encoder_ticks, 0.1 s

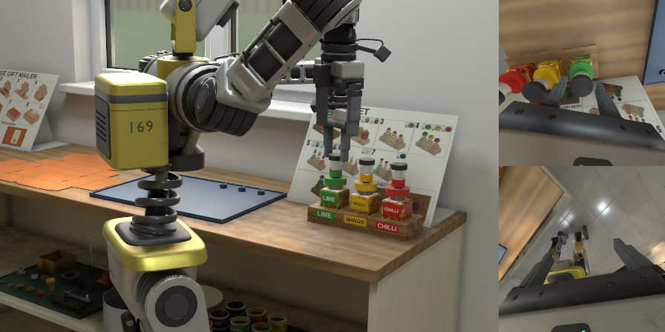R joints -18 130 47 131 -46 81 -119, 279 -197 1180, 0 0 -100, 0 -100 0, 110. L joints 85 40 -82 88 -94 95 58, 499 204 1024, 0 0 -100, -20 98 0, 52. Torso joints 476. Base. Camera -405 -1454 1427, 37 90 -23, 93 -37 1
1846,3531,2587,3538,1520,2968,689,110,3014,2507,1116,3048,977,3126,2712,52,476,0,0,2048

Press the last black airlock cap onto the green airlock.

1846,3532,2587,3539,1519,2967,690,110,3015,2507,1117,3048,978,3127,2712,52,476,0,0,2048
